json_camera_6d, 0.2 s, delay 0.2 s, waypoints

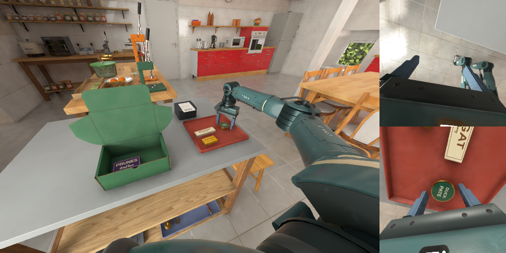R 200 -12 726, 1 81 59, -78 -36 51, 74. L -577 214 148, 0 81 59, 90 -26 35, 110. Base. Head -26 36. Camera 447, 0 -81 -59
{"right": {"position": [0.200, -0.012, 0.726], "rotation": [-0.624, 0.464, -0.629, -0.782, -0.363, 0.507], "gripper": 0.074}, "left": {"position": [-0.577, 0.214, 0.148], "rotation": [-0.434, -0.532, 0.727, 0.901, -0.256, 0.351], "gripper": 0.110}, "base": [0.000, 0.000, 0.000], "head": [-0.450, 0.631]}

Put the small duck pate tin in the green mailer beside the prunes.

{"right": {"position": [0.200, -0.007, 0.730], "rotation": [-0.627, 0.463, -0.626, -0.779, -0.361, 0.514], "gripper": 0.048}, "left": {"position": [-0.577, 0.214, 0.148], "rotation": [-0.435, -0.532, 0.727, 0.901, -0.257, 0.351], "gripper": 0.110}, "base": [0.000, 0.000, 0.000], "head": [-0.448, 0.631]}
